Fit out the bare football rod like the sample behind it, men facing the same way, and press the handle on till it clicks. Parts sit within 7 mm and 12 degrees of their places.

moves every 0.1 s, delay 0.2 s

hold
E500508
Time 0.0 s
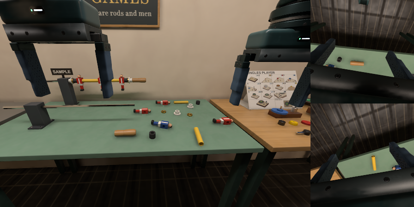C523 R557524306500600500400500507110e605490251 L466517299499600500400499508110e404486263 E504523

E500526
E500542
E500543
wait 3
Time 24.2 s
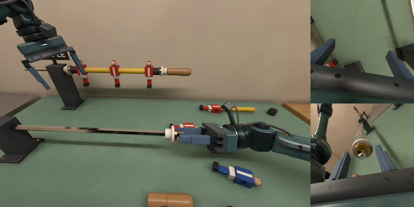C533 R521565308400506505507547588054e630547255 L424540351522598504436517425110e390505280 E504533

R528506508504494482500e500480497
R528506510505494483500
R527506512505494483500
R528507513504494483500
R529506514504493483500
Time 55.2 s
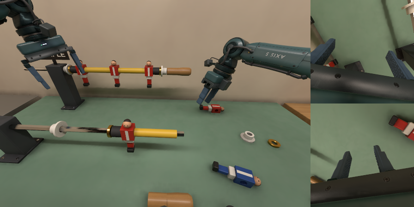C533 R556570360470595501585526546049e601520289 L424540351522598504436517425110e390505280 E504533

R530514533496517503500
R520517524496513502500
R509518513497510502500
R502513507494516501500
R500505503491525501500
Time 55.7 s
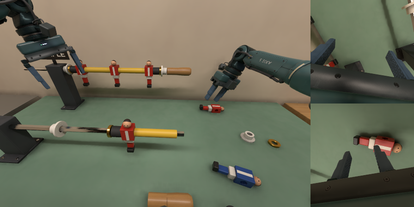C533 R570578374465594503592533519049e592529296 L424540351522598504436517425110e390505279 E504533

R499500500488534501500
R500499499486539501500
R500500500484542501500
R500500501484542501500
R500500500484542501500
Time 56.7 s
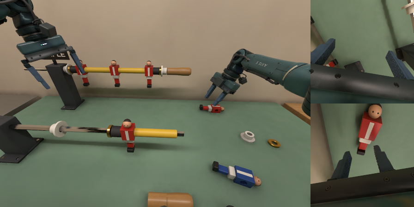C533 R570579375466594503514509401049e590528297 L424540351522598504436517425110e390505280 E504533

R500500500493519501500
hold
hold
R500500499500500500500
hold
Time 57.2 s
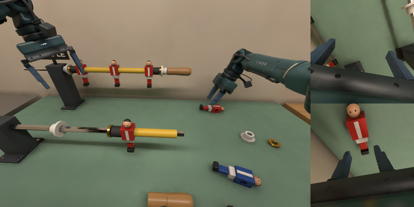C533 R570579375465594504490500400049e589527297 L424540351522598504436517425110e390505280 E504533

R500500500
hold
R499501500
R498507500
R498515500
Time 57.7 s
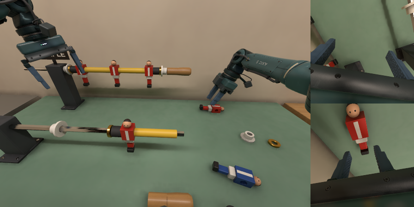C533 R569580374465594504490500400049e590527297 L424540351522598504436517425110e390505280 E504533

R497520500
R496521500500500499500
R496520500
R497517500
R498510500
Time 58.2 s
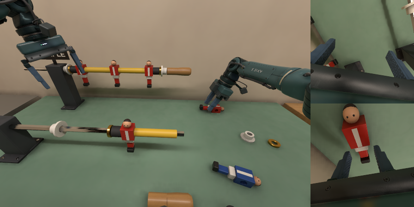C533 R568589374466594503490500400049e590531297 L424540351522598504436517425110e390505280 E504533

hold
R500500500
R500500500500500500466
hold
R500501500
R500501500
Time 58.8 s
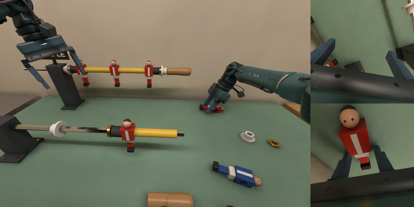C533 R567592374466594504490500400035e590532297 L424540351522598504436517425110e390505280 E504533

hold
hold
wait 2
R500492500501498499500
R500484499503497497500
R496481497506494494500
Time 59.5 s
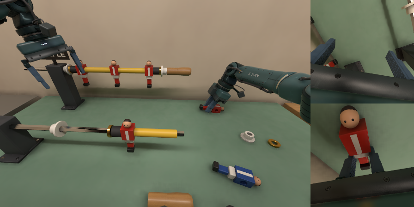C533 R567592374466594503491500400027e590531297 L424540351522598504436517425110e390505280 E504533

R492485495508491491500
R487491493509490489500
R483495492510490489500
R481496491510489489500
R480497491510489489500
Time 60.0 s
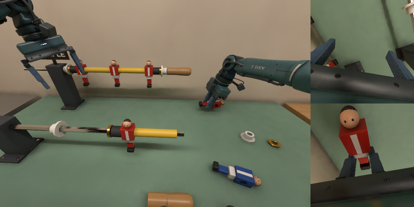C533 R563584372480597512506513401027e595520292 L424540351522598504436517425110e390505280 E504533

R480497491510489490500
R480496492509490490500e498488496
R480494493509490489500e494488498
R480494494510489488500e491486498
R480493494510489488500e491488499
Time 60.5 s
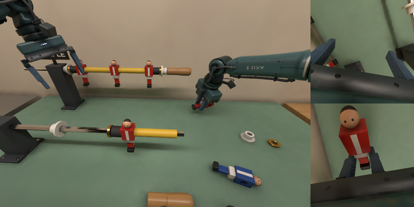C533 R552583367495596527529527408027e593512290 L424540351522598504436517425110e390505280 E504533

R480492494509490489500e491491500
R479491495509491489500e488491501
R479492495509491489500e485488500
R481493495507492491500
R485494496505495494500
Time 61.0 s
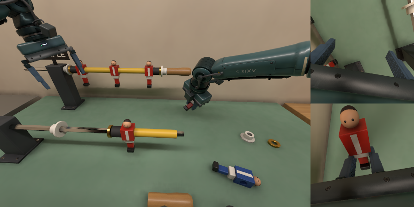C533 R540578364510588546555534424027e587506290 L424540351522598504436517425110e390505279 E504533

R492497498502498497500
hold
hold
hold
hold
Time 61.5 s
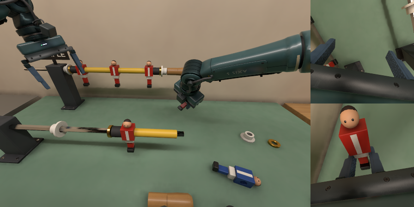C533 R536577363513586550560533428027e583503290 L424540351522598504436517425110e390505280 E504533

B499499500
B495496500
R500499500 B488490500
B480483500
B473477500
B467472500
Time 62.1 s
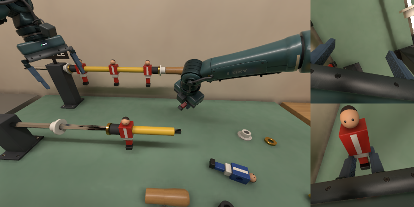C533 R536577363513586550560533427027e584503290 L424540351522598503436517425110e391505279 E504533

B463468501
B461466501
B461467500
B462468500
B465470501
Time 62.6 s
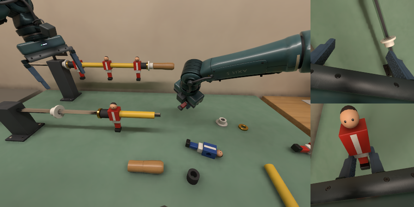C533 R536577363513586550560533428027e583503290 L424540351522598504436517425110e390505280 E504533

B470474501
B477480500
B485487500
B493494500
hold
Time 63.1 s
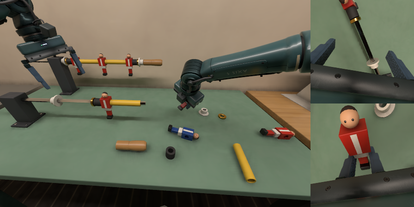C533 R536576363513586550560534428027e583503290 L424540351522598504436517425110e390505280 E504533

hold
hold
hold
R494499498502497498500
R487499496504494495500
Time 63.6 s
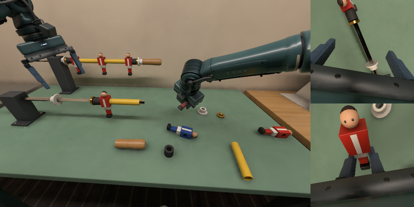C533 R536577363513585550561533428027e583503290 L424540351522598504436517425110e390505280 E504533

R482499494506492492500
R481499494508491490500
R480499494509490489500
R479498493509489489500
R480498493509489489500
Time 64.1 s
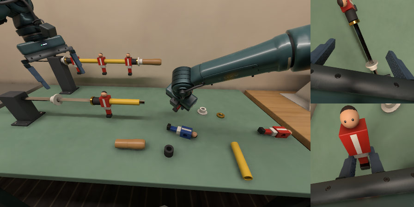C533 R527576361517577562575531442027e575500290 L424540351522598504436517425110e390505280 E504533

R480499492510489489500
R481499491510490490500
R481499490509490490500e484503504
R481499490509490489500e484504504
R481500490510490489500
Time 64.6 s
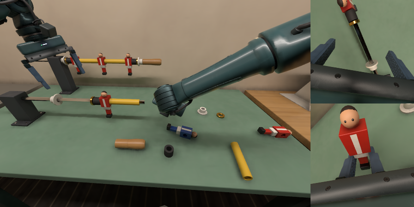C533 R516575356517561577590522463027e565498291 L424540351522598504436517425110e390505280 E504533

R480499490511490489500
R480500490510490490500
R480501492510490490500
R481501496509491491500e480506503
R483501500507493492500e487510505
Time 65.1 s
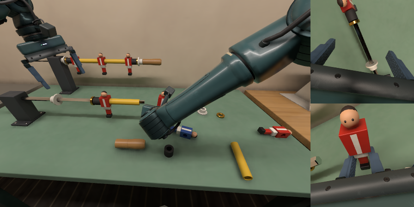C533 R504576351510541591599506486027e552499292 L424540351522598504436517425110e390505280 E504533

R488501502505495495500e493510505
R493500502503497497500e497506503
hold
R500500500
hold
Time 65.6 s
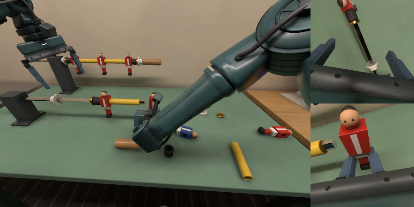C533 R500576351507534594600500493027e548502294 L424540351522598504436517425110e390505280 E504533

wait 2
R495500500499500499500
R490500501499500498500e498506503
R489500501e500509506
R492500501e500508505
R492500501e498505503
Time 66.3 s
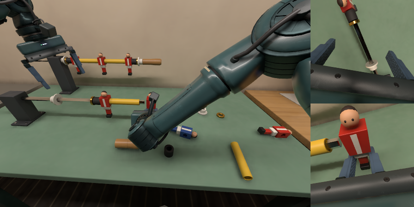C533 R497576352508535593600498493027e548504295 L424540351522598504436517425110e390505279 E504533

R492500501
R495500500
hold
hold
R494500500
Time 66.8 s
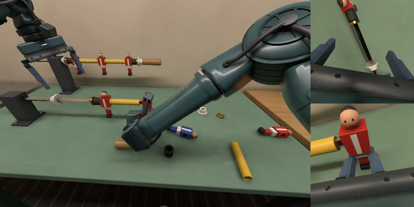C533 R494576352507535593600498493027e546506296 L424540351522598504436517425110e390505280 E504533

R488500501499500499500
R482500501e492509503
R480500501e493515506
R479500502e491513504
R481500502
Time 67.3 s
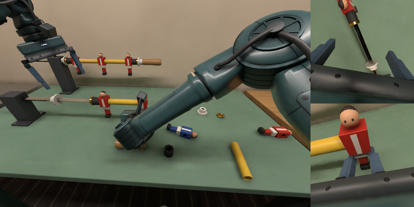C533 R487576352508536593600497493027e543510297 L424540351522598504436517425110e390505280 E504533

R487500501
R494500501500500500519e501507503
hold
hold
hold
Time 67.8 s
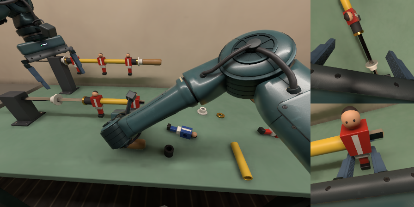C533 R481576353508536593600497493046e540514298 L424540351522598504436517425110e390505279 E504533

hold
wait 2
R500496488499500500500
R503492476496500501500
R518493471491500502500
R536497472486500502500e542482499
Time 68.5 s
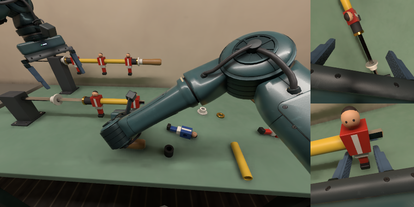C533 R481574348507538592600498493046e541512297 L424540351522598504436517425110e390505280 E504533

R547501477484500502500e553484497
R550504482485501503500e557490496
R552507485485501503500e558494492
R553507485485502502500
R553507484486502502500
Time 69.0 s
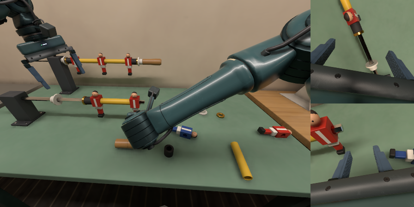C533 R502575337506559580600500493046e569505295 L424540351522598504436517425110e390505279 E504533

R552506484486502502500
R552504482485503502500e557502473
R551503481486503502500e553504468
R551501480486503502500e552507463
R551500479486503502500e549510459
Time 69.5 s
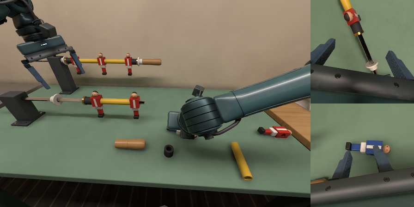C533 R530577327505579562599503488046e600507282 L424540351522598504436517425110e390505279 E504533

R550499479486503501500
R550498479486503501500
R550500480486504501500
R547503481487504500500
R535510487489504500500
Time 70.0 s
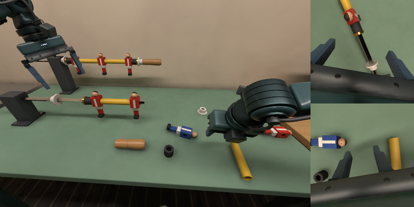C533 R560577314504593537598503481046e624516258 L424540351522598504436517425110e390505280 E504533

R522514494492503499500e506507490
R510511499495502499500e501501499
R503503500
hold
hold
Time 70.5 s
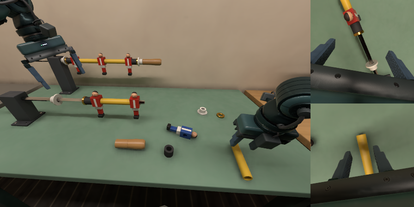C533 R571581311505597525597501477046e628521252 L424540351522598504436517425110e390505279 E504533

hold
hold
R500500501
hold
R499500501
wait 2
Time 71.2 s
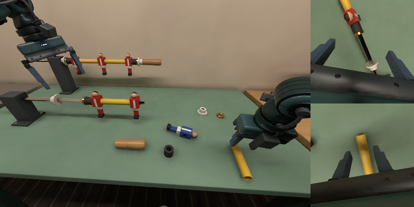C533 R571581311506597525597500477046e628521252 L424540351522598504436517425110e390505280 E504533

hold
R501507500
R501514501
R501519501
R501519501501499499500
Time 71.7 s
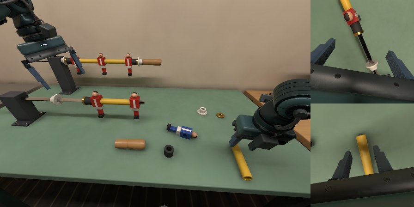C533 R571584311505597525597500477046e628522253 L424540351522598504436517425110e390505280 E504533

R501518500
R501514500
R501508501
hold
R500500500
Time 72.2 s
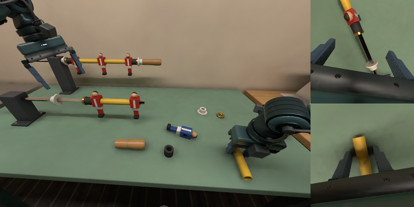C533 R571592311506596526598500478046e628525254 L424540351522598504436517425110e390505279 E504533

R500500500500500500469
hold
hold
hold
hold
hold
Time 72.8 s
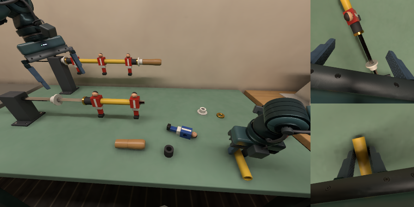C533 R571593311506596526598500478023e628525254 L424540351522598504436517425110e390505280 E504533

hold
R500500500500500500492
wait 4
R499491500500498500500
R498481500501495499500
R494477502502490497500
R489479506503485495500
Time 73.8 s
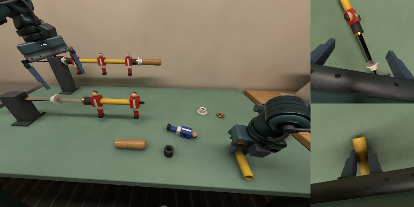C533 R571589312506596526598499481022e629524253 L424540351522598504436517425110e390505279 E504533

R484483510503483495500
R481487512503483496500
R478490513504482496500
R476492514504482495500
R475493515504482495500
